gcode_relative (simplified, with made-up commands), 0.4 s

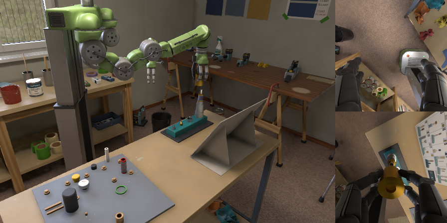R 632 4 304, 0 0 -100, 33 -95 0, 29, tips 19 -23 146, 18 23 145, -18 20 145, -18 -20 146. L 346 402 167, 0 0 -100, 0 -100 0, 126, tips 18 74 147, 18 -74 147, -18 -74 147, -18 74 147. Base. Camera 377 -1351 751, 5 90 -44, 100 -4 2

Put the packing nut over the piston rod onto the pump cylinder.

T1 G91 G1 X13.2 Y3.2 Z-12.7 A0.0 B0.0 C0.0 S15.0
